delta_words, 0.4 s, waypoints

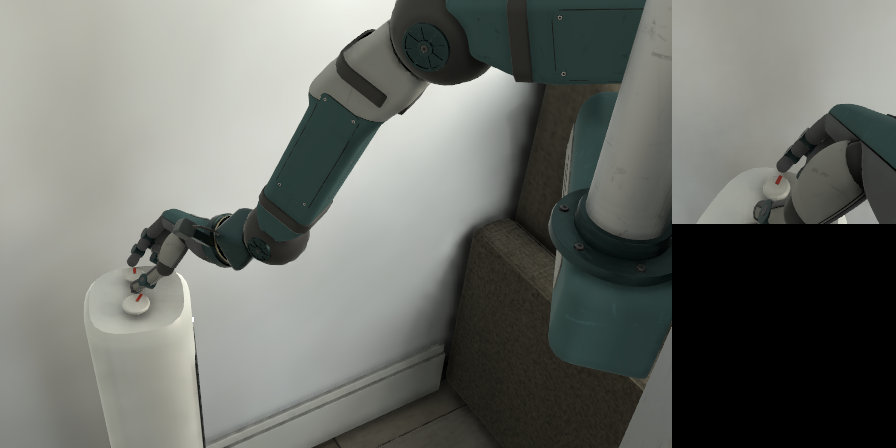R -226 768 802, -70 68 -20, -27 0 96, 20, tips 15 22 124, 15 71 125, 6 43 74. Camera 1531, 3 64 76, 100 -4 0

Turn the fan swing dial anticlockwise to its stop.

R right 2 down 6 away 1 tipaway 0 close 9t500507500i500495500m500500500
